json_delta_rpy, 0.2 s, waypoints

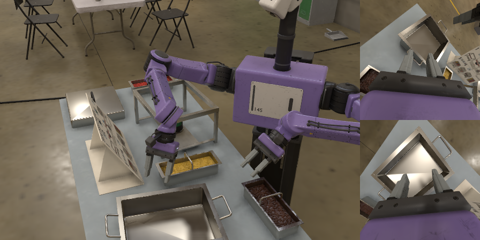R 619 -277 275, 38 -6 -92, 6 -99 9, 60. L 469 -8 272, 60 -51 -62, -35 -86 37, 36. Base. Camera 1486 191 1092, -78 -34 -52, -39 92 -2

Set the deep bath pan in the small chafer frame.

{"right": {"position": {"x": 29.4, "y": -49.4, "z": -36.8}, "rotation": {"roll": -4.9, "pitch": -5.8, "yaw": 12.1}, "grip": 0.35}, "left": {"position": {"x": -2.9, "y": -14.1, "z": -26.0}, "rotation": {"roll": -2.4, "pitch": 5.5, "yaw": 13.2}}, "base": {"forward": 0.2, "left": 0.0, "turn_left": 0.0}}
